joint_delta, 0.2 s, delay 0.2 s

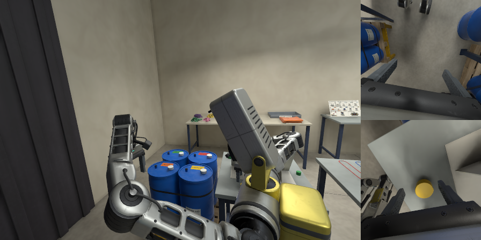R joints 68 120 -83 125 -88 74 4, 205 -483 82, 0 0 -100, 2 -100 0, 80. L joints 122 28 -87 69 -68 116 -133, 468 168 386, 0 0 -100, 0 100 0, 110. Torso joints 412. Base. Camera 3 541 712, 51 -83 -21, -86 -51 -8

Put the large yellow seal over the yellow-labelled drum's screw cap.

R499496501498500502502500 L499498499495499500497500 B471500490
